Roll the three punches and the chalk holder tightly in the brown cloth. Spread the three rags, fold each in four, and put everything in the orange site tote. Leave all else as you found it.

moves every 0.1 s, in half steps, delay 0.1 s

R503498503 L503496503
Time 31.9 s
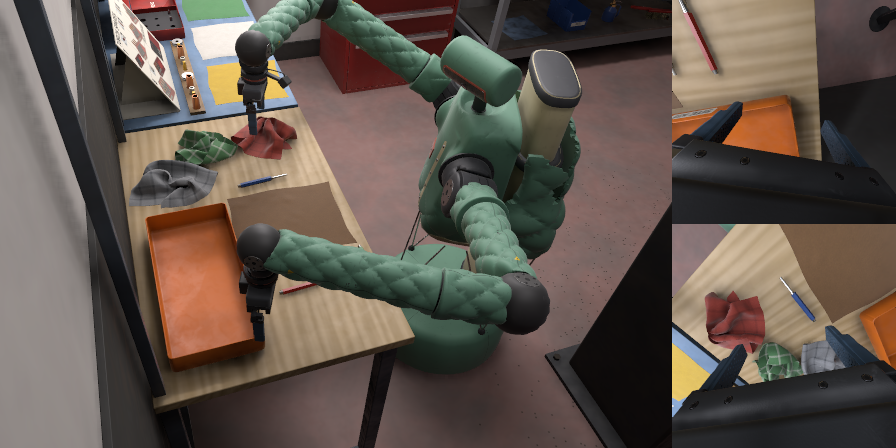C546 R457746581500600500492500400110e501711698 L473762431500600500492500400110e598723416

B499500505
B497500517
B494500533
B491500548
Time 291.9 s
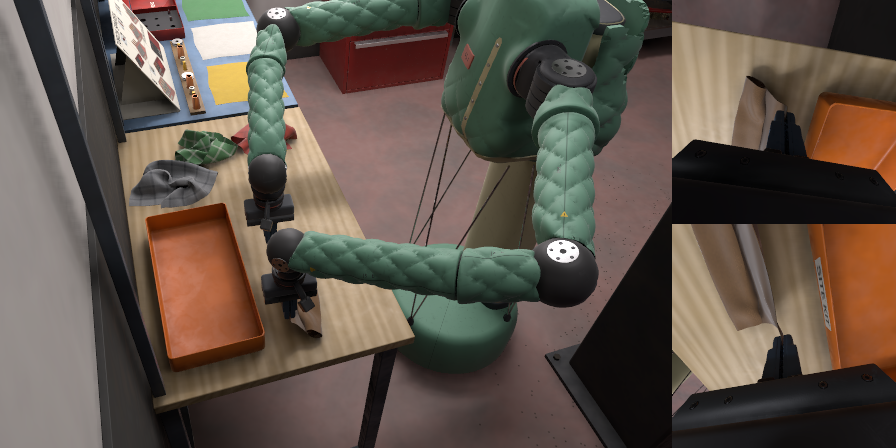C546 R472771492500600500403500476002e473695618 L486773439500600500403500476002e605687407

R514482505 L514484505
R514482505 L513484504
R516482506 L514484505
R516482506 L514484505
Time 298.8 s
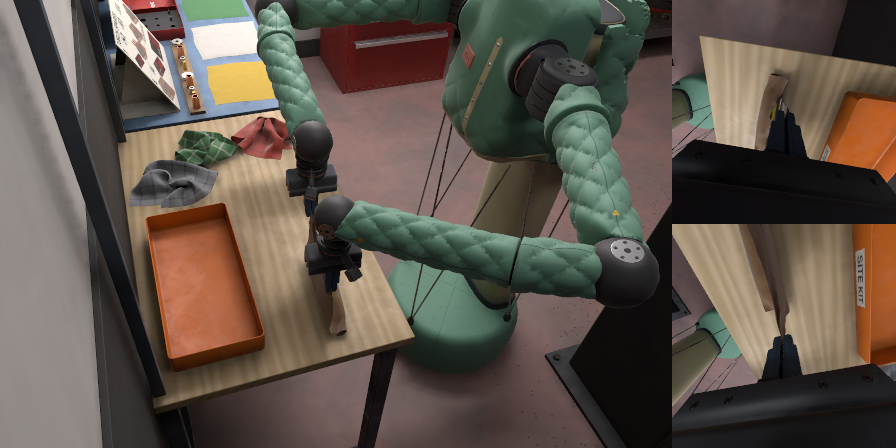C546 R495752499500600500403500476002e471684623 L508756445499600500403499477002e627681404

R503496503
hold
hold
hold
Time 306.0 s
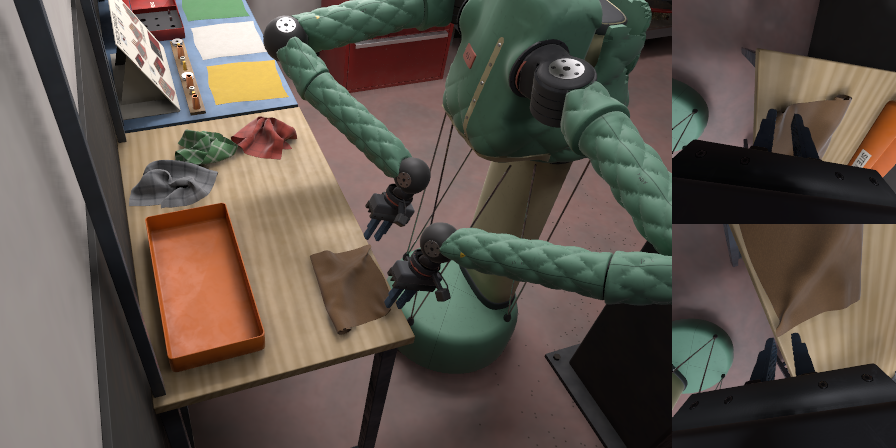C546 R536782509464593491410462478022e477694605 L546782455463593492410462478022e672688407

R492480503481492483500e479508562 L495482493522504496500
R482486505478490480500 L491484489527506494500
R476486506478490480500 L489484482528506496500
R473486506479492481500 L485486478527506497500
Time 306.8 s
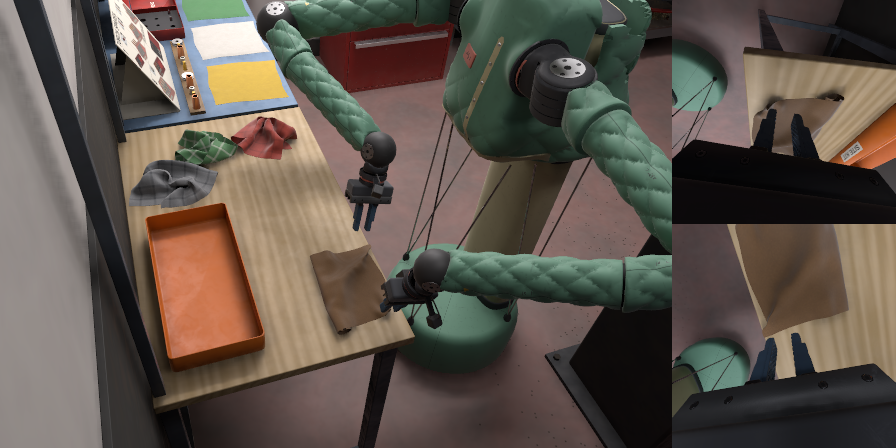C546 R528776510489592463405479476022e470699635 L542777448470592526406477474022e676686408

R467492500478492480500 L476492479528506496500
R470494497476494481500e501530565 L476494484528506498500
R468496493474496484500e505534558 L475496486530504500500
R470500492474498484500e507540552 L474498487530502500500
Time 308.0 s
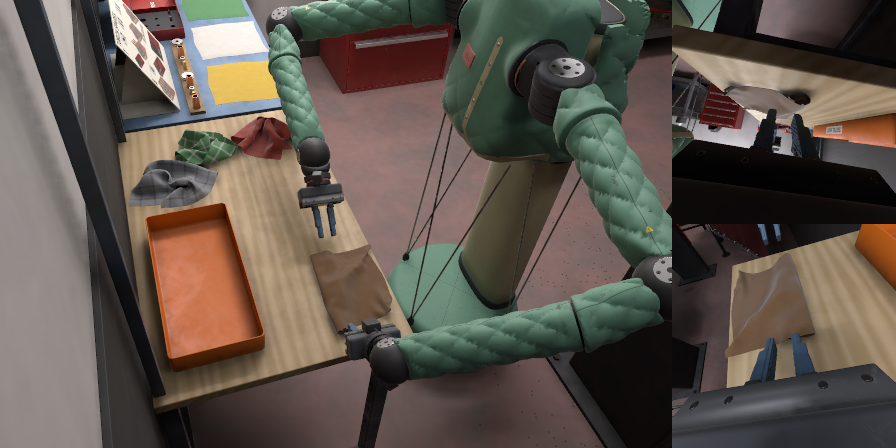C546 R506780504521559422404498473022e473720669 L523780437476558578404497473022e650691404

R484506497488500495500e497494489 L484506499513500501500
R494500500494500497500 L494500500506500500500
hold
hold
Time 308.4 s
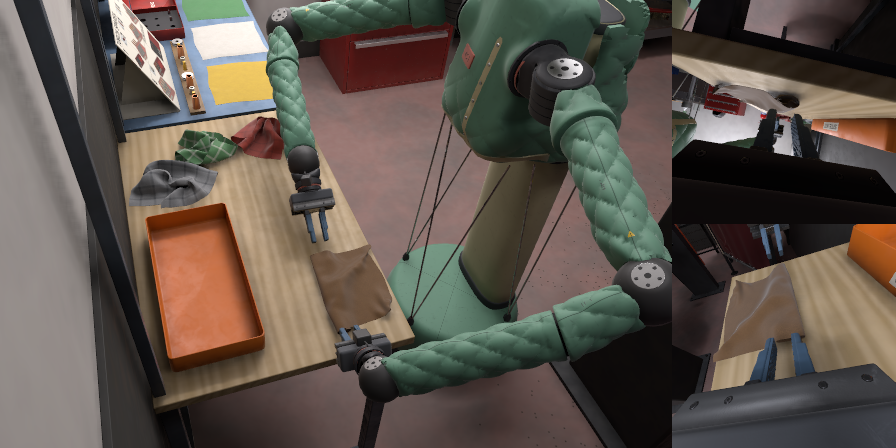C546 R502782503523551417404500473022e474721670 L519782436477550583404500473022e644694403

hold
hold
hold
R504498501
hold
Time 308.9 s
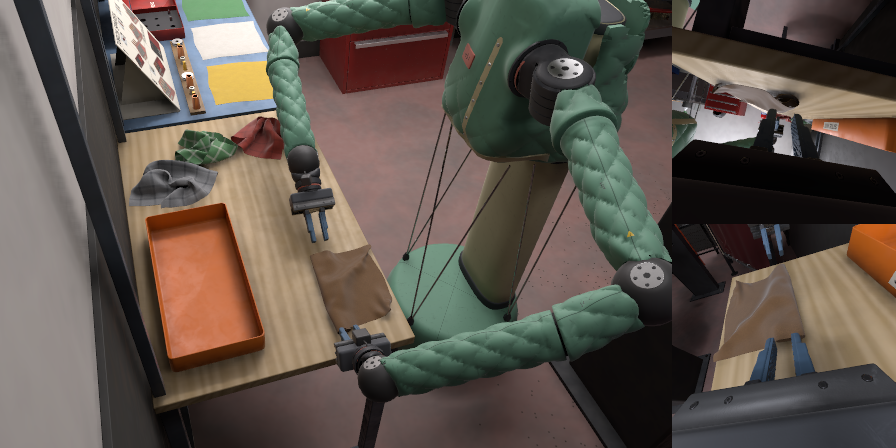C546 R502782503523550417404500473022e474721670 L519782436477550583404500473022e644694403

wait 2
R504496501499500499540 L503496503500500500532
R504496501499500499540
R503498503500500500540
R503496503500500500525
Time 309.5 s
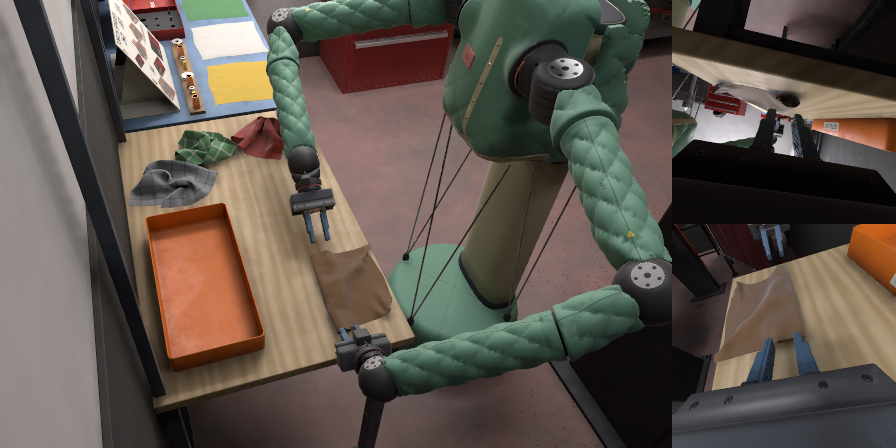C546 R503782503524550417404500473038e474721670 L520782436477550583404500473034e644694403

hold
hold
R504498501 L500496506
R504498498 L499498507
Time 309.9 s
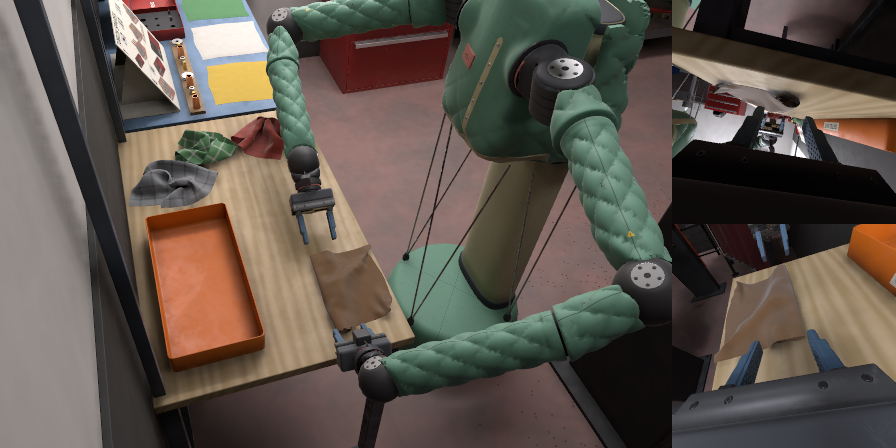C546 R503782503524550417404500473063e474721670 L520782436477550583404500473054e644694403

R504498493 L498498511
R502498486 L499498516
R503500481 L498500520
R505500480 L497502521
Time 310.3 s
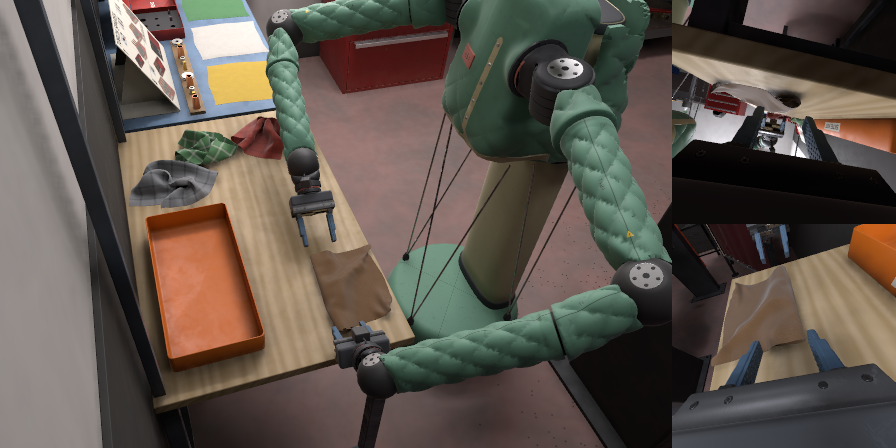C546 R503782501524550417404500473063e473721668 L519782438477550583404500473054e644694403

R505502483 L496502523
R505504486 L497502521
R508506485 L497504521e473504500
R508506485 L497506519e473504500
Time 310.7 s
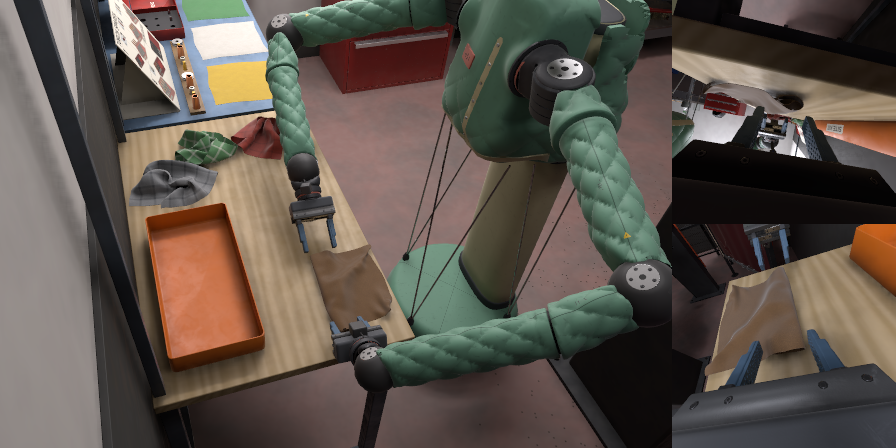C546 R503783497524550417404500473063e474723664 L518783442477550583404500473054e643695403

R506510487 L497508516e473504500
R507512490 L497512516e477512501
R508512491 L498512514e475514501
R508512494 L499514516e475510501
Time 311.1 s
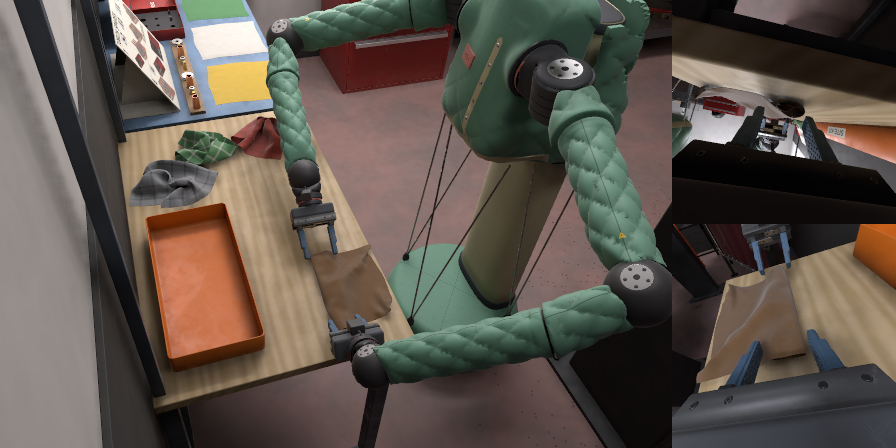C546 R504786493524550417404500473063e474725661 L517786445477550583404500473054e641695403

R507512495 L499510513
R503506497 L500506508
R503504500 L502504504
L500500503
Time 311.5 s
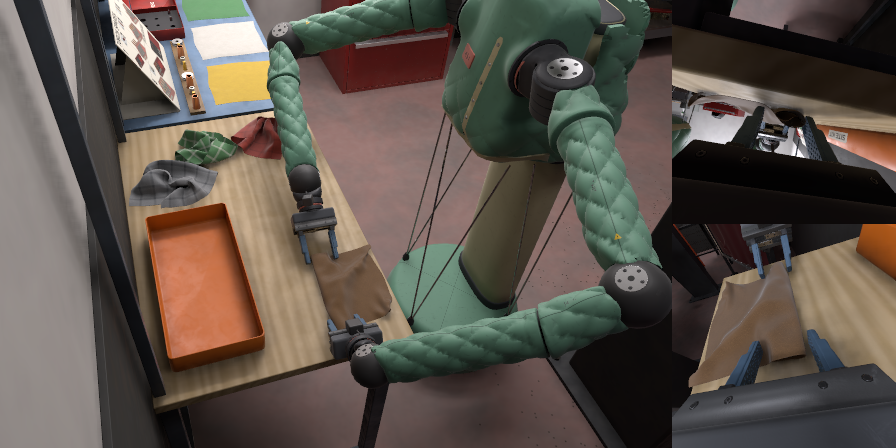C546 R504789492524550417404500473063e475727659 L517789447477550584404500473054e639696403

hold
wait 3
R503496503500500500467 L501496501500498500472
R501496501
R500496500
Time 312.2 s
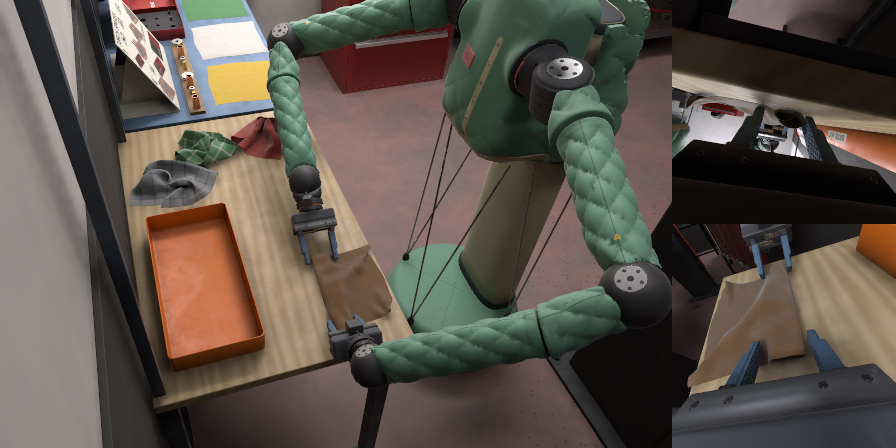C546 R504789492524550417404500473055e475727659 L516789447476550583404500473051e639696403

R500498500
R499498501
hold
hold
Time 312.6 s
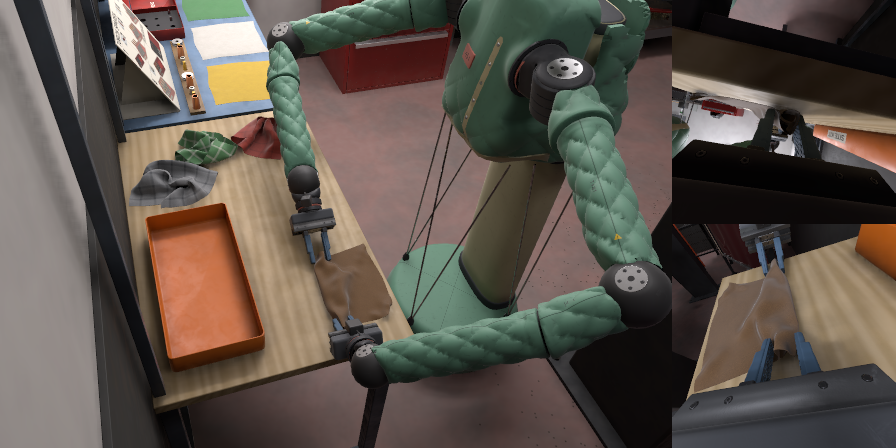C546 R503789492524550417404501473030e474726658 L516789447476550583404500473026e639696403

hold
R503496503499500501490 L501496501500500500490
R503496503499500501490 L501496501500500500490
R504498501500500500490 L500496503499500501490
R504498501500500500490 L500496503499500501492
R504496501500500500490 L501496501500500500492
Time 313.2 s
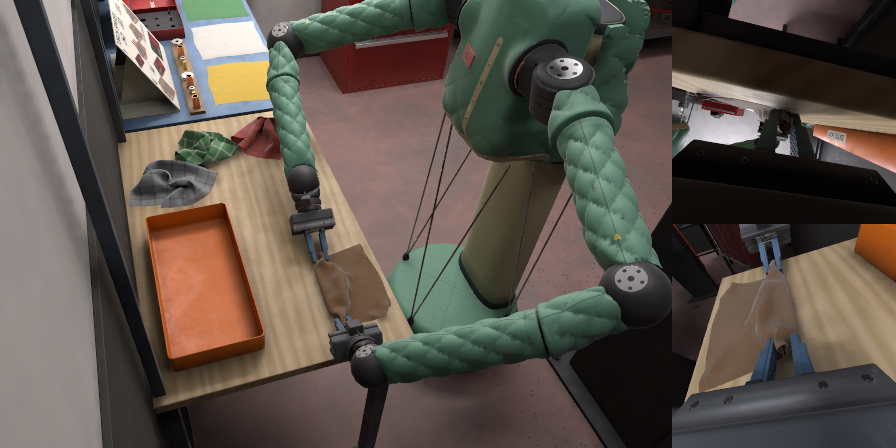C546 R503789492524549416404500472020e474727658 L516789447476550583404500473016e639696403

R501496501501500501495
R501496501501500501495 L500496503500500500495
R503498503
hold
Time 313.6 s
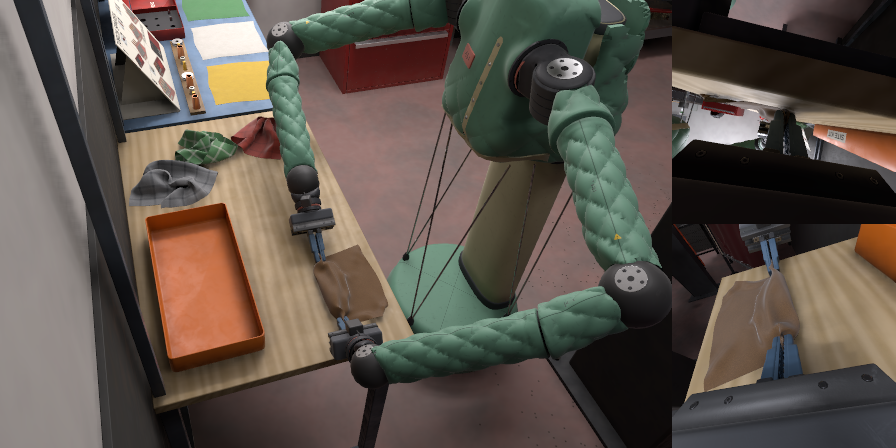C546 R503789492524550417404500472003e474726658 L516789447476550584404500473004e639696403

hold
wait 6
L503498503
hold
hold
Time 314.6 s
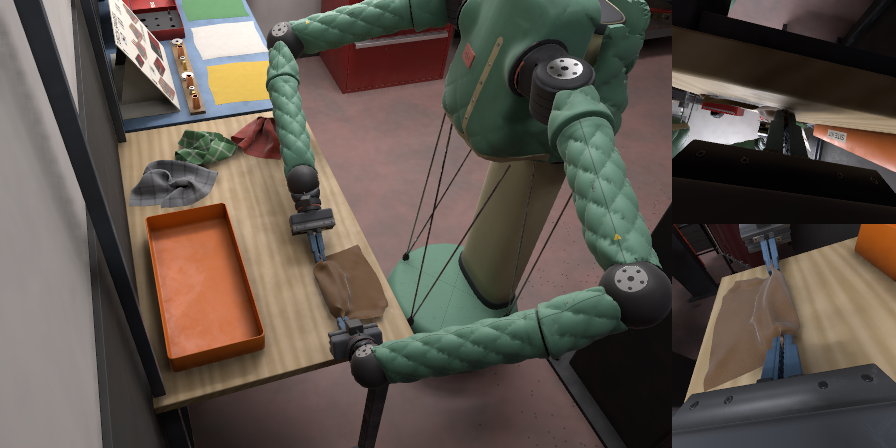C546 R503789492524550417404500472003e474726658 L516789447476550584404500473004e639696403

hold
hold
hold
hold
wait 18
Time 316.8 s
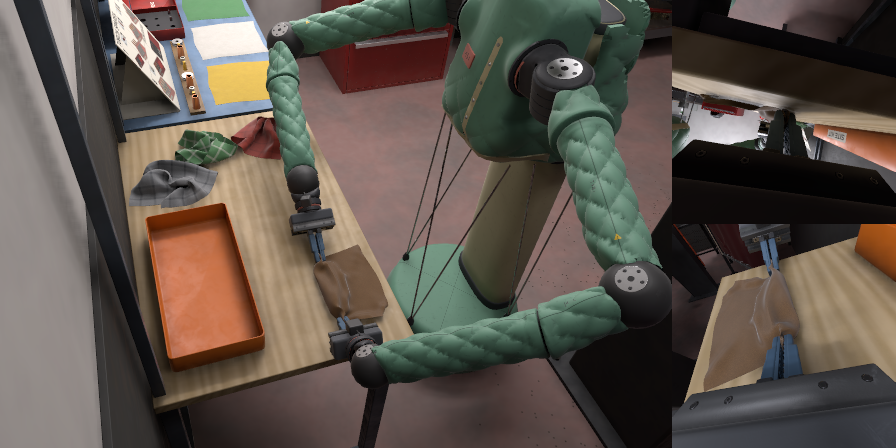C546 R503789492524550417404500472003e474726658 L516789447476549584404500473004e639696403

hold
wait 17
L501496501
R504496501497500500500 L501494501
R504492501 L501492501501500501500
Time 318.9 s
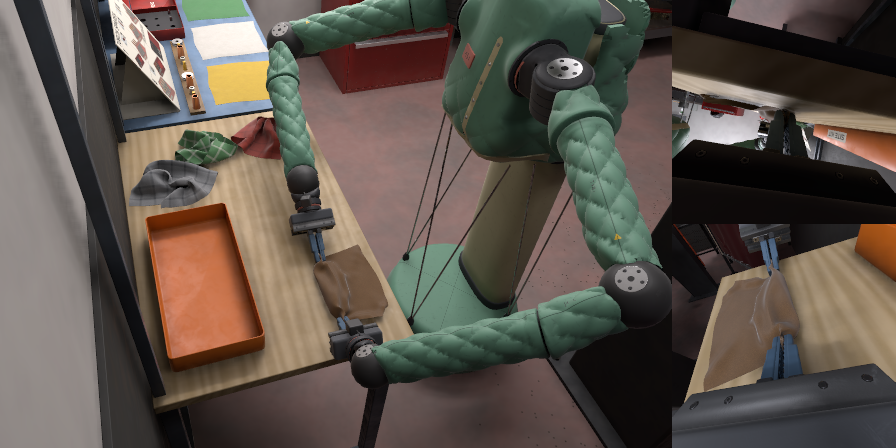C546 R503789492524550417404500472003e474726658 L516789447476550584404500473004e639696403

R503488503496502499500 L501488501504500501500
R503484503496502499500 L501486501504500501500
R504484504493500499500 L501482501506500503500
R504482504493500499500e498496496 L501482501506500503500
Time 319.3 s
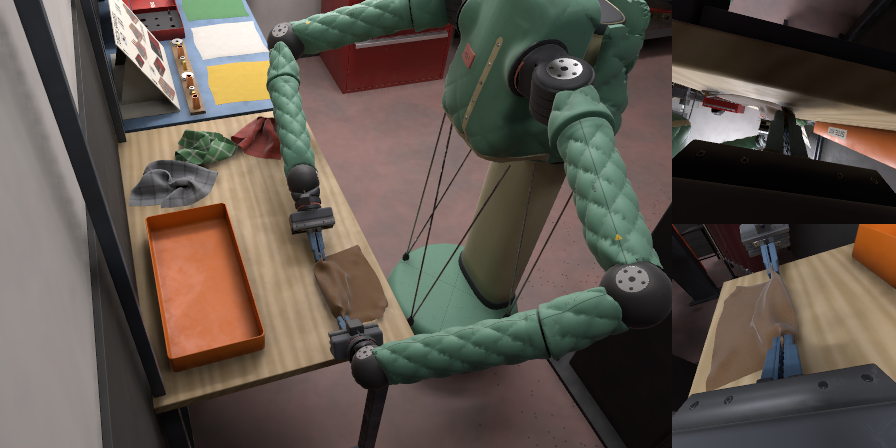C546 R503787492524547415404500473003e475727659 L516787447476547585404500473004e639696403

R504482504491500498500 L501482501507500501500
R506480503491500498500 L501482501507500501500
R504480504493500499500 L501482501509500502500
R504480504493500499500 L501480501507500504500
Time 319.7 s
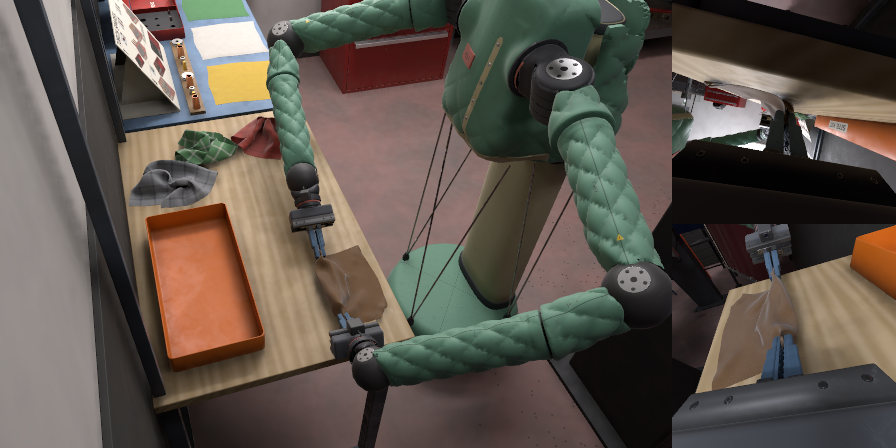C546 R503784492525542413404500473003e475727661 L516784447475543587404500473004e640696403

R504480504491500498500 L501480501506500503500
R504482504491502498500 L501480501507500501500
R503482503493502499500 L501482501507500501500
R503482503494500497500 L501484501506500503500e490516502
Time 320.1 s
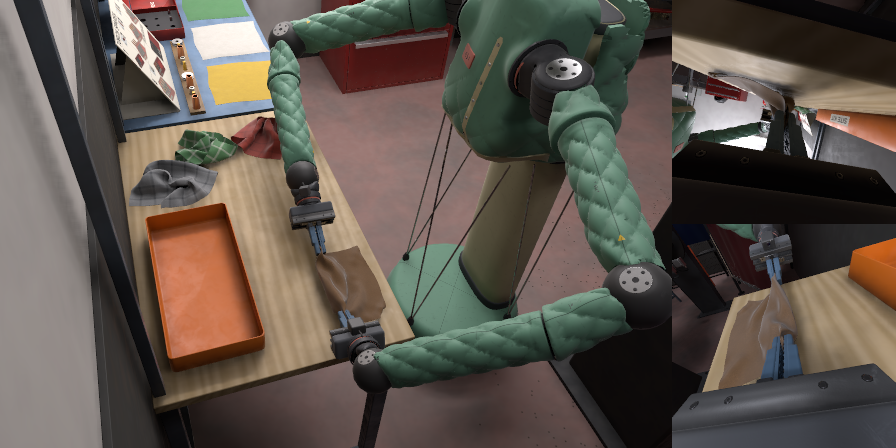C546 R503781492525537410404500473003e475728663 L516781447475538589404500473003e641696404

R504486504496500499500 L501486501506500503500
R504490504 L503490503
R503490503497500500500
hold
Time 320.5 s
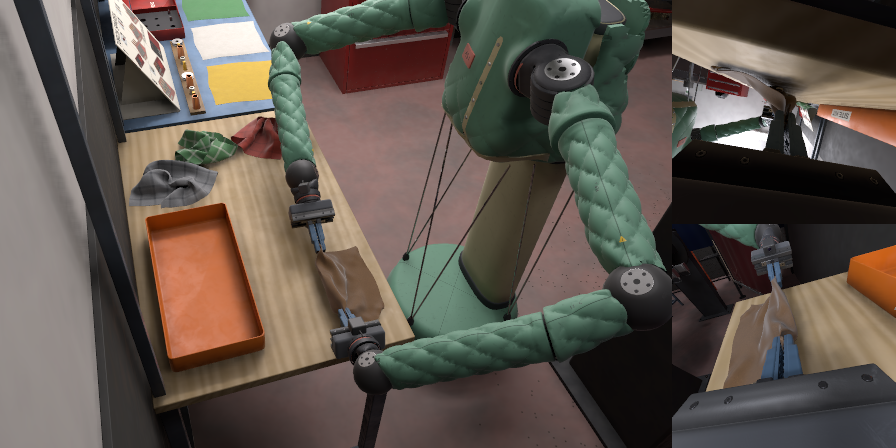C546 R503779492525535410404500473003e476730664 L516779447474535590404500473003e642698404

hold
hold
hold
hold
hold
